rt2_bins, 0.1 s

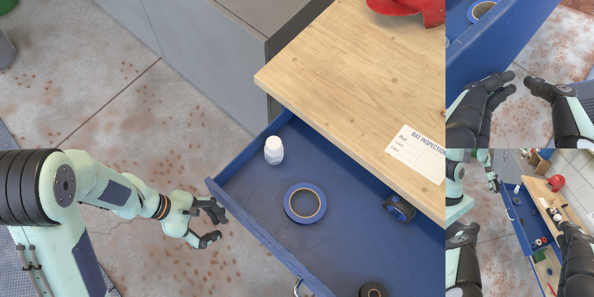R 544 -12 477, -3 81 -58, 88 30 37, 152, tips 0 -92 177, 15 90 178, -15 90 178. L 255 551 31, 60 -8 -79, -12 -99 0, 15, tips 0 19 177, 15 -18 178, -15 -18 178. Camera 405 309 1078, -12 40 -91, 99 1 -12

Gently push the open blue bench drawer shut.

0 128 128 128 128 128 128 0 128 128 128 128 128 128 128 128 128 131 132 128 128 128 131 230 128 128 128 128 128 128 128 128 128
